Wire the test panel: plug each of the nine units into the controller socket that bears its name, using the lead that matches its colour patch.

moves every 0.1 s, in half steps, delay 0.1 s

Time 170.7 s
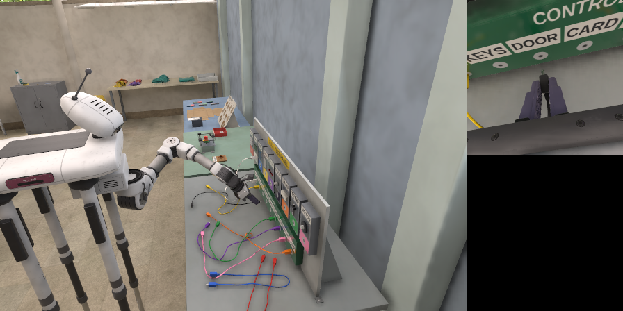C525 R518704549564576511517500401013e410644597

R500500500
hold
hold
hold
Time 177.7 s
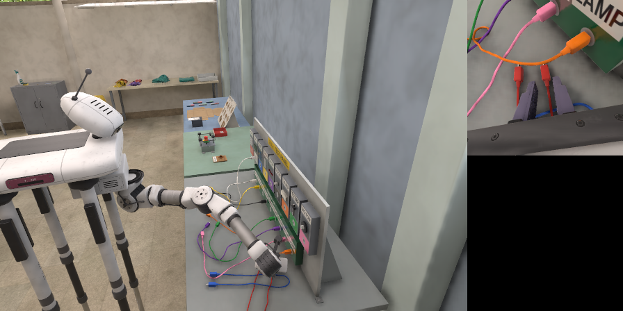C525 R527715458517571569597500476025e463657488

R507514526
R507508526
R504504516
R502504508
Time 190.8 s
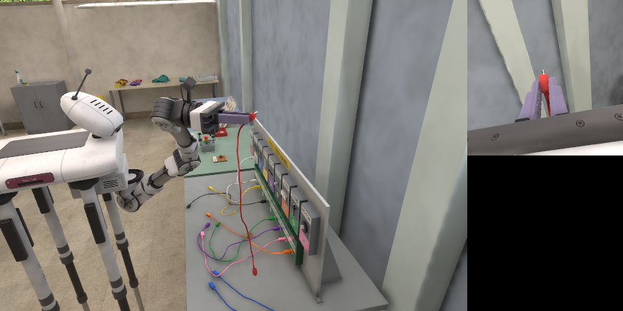C525 R505550411594500465465500406013e448614496

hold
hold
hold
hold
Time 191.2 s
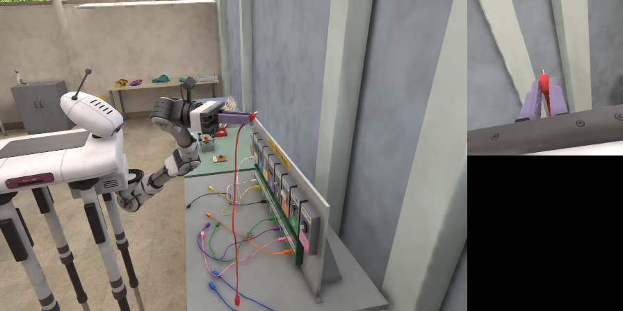C525 R505550411594500465465500406013e448614496

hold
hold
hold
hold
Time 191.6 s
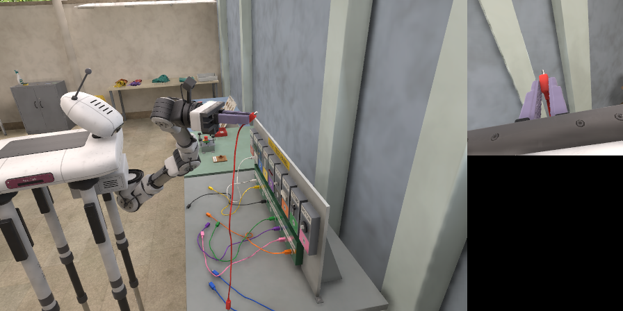C525 R505550411594500465465500406013e448614496

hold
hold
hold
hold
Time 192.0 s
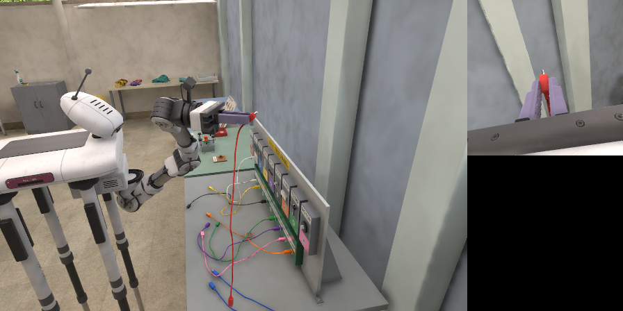C525 R505550411594500465465500406013e448614496

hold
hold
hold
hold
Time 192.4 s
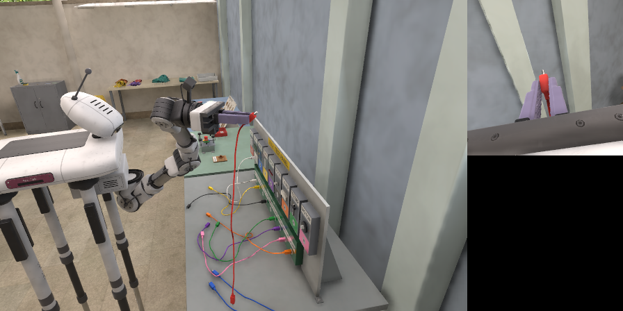C525 R505550411594500465465500406013e448614496

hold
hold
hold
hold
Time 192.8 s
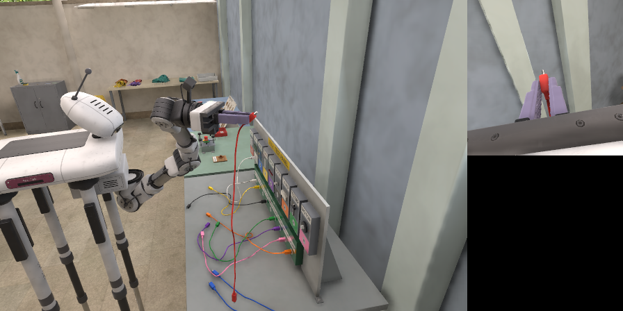C525 R505550411594500465465500406013e448614496

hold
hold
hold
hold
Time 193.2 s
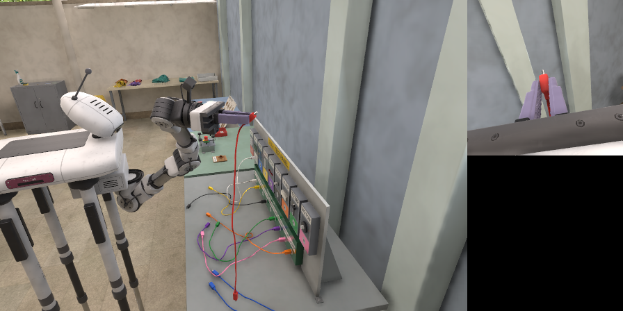C525 R505550411594500465465500406013e448614496

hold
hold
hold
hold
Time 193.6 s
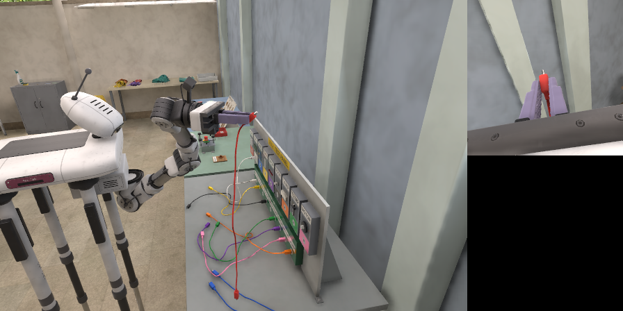C525 R505550411594500465465500406013e448614496

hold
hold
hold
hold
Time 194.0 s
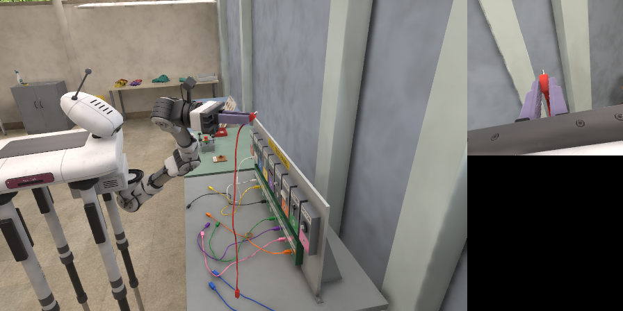C525 R505550411594500465465500406013e448614496

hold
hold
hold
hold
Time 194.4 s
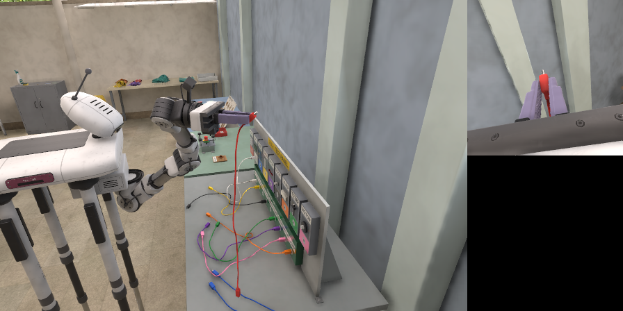C525 R505550411594500465465500406013e448614496

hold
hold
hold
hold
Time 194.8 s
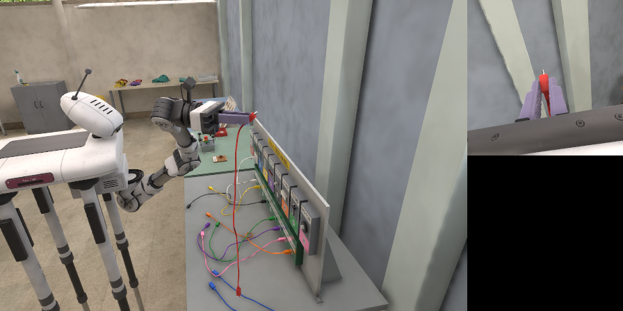C525 R505550411594500465465500406013e448614496

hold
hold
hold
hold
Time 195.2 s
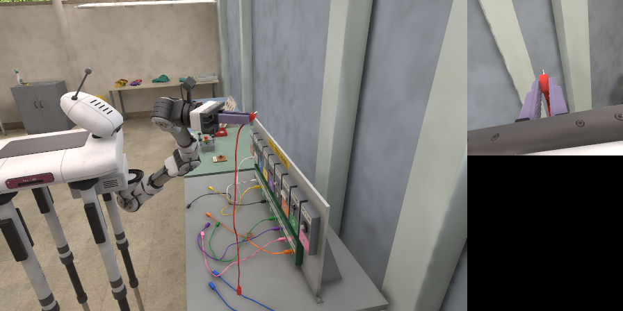C525 R505550411594500465465500406013e448614496

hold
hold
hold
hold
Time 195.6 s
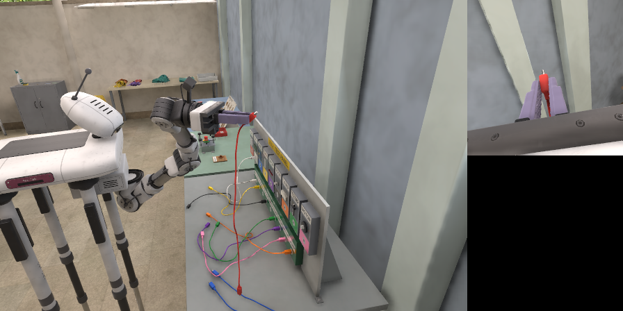C525 R505550411594500465465500406013e448614496

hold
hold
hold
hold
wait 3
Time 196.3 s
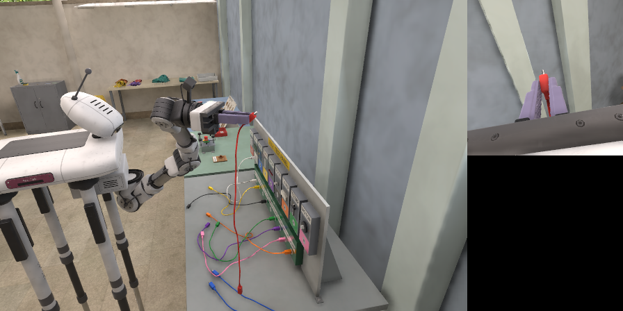C525 R505550411594500465465500406013e448614496

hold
R507514519500490500500
R515532542500478500500
R524550564500466500500
R526560576500460500500
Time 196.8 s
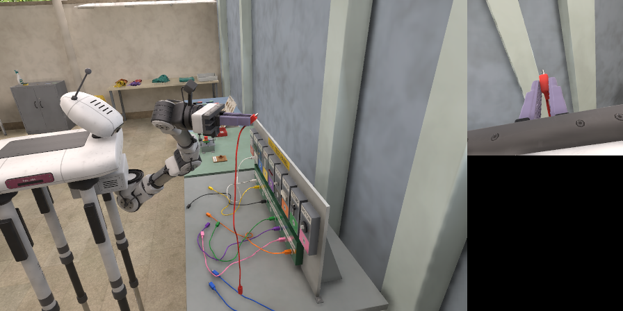C525 R506553415596500472472500404013e449614499

R523568583501460502500
R520572582500462504500
R515572580500468509500
R509572579501472511500
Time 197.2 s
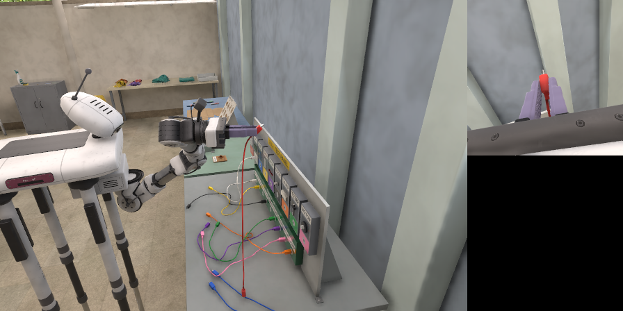C525 R510567431600501498498500400013e453618507

R503576580499480512500e522532547
R500578577498484514500
R494578575498490517500
R488576572498494517500e507518573
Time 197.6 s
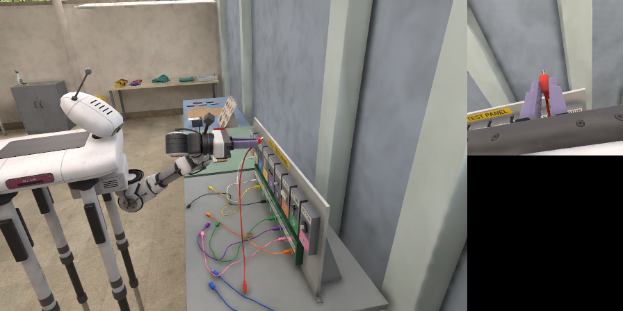C525 R511582448599508514514500401013e457624517

R485576571496498518500e495506586
R485576571497498520500e491506586
R487578570498500522500e489512582
R487578570498500522500e488518581
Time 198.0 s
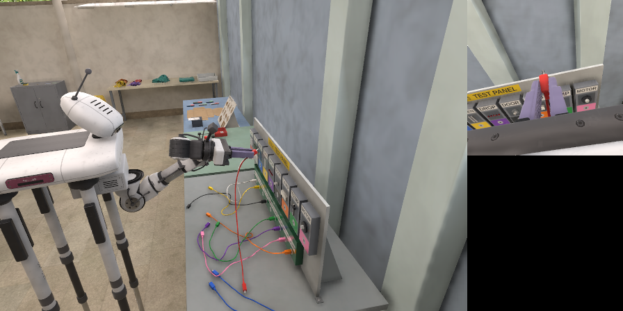C525 R508598462597520516516500401013e457627534

R487578570497500520500e482518582
R487578570496500518500e477520582
R490578571498500517500e471518583
R490576571499500519500e464516582
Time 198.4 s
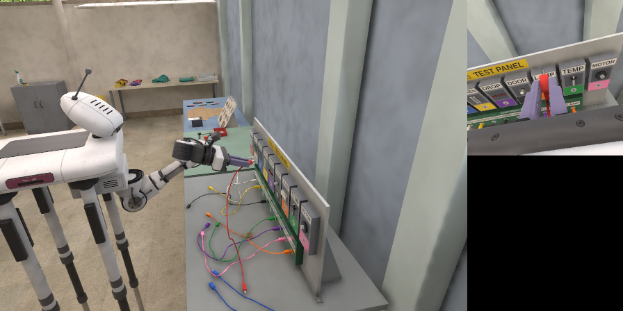C525 R505614476593533515516500401013e453631551

R491576570499500519500e453508583
R492576572496500518500e458524579
R495576573498500517500e456526575
R495578573498500517500e452528572
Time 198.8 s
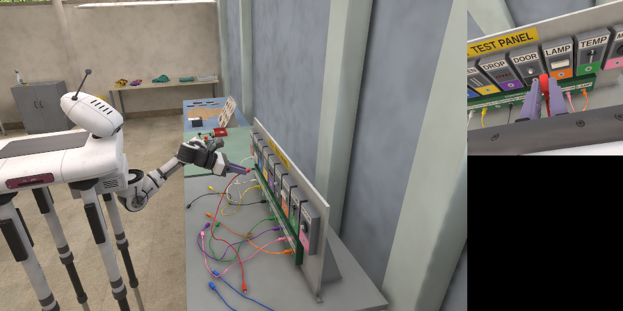C525 R503629491588545514516500401013e444634568

R497578572498500517500e454536567
R497578572497500515500
R497578572497500515500
R497576572498498514500
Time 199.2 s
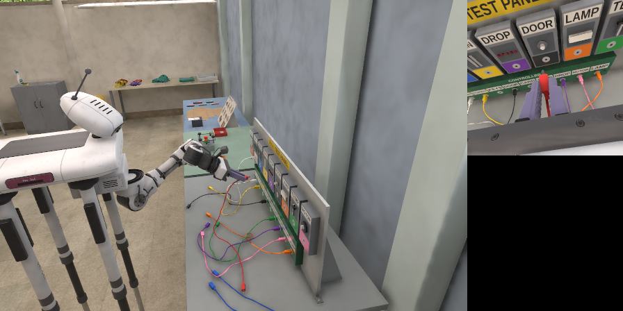C525 R502646506583555513516500401013e435642582

R497576572499498516500
R497576572499500516500
R496576574498500514500
R497574576498500513500
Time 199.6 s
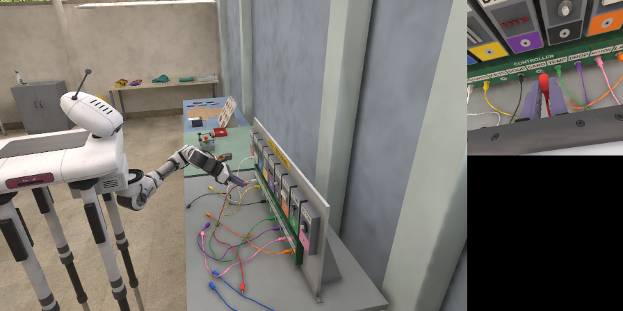C525 R502661520576563513516500401013e425655592

R498574578498500510500
R500572581498500510500
R499572584
R500570586500500504500
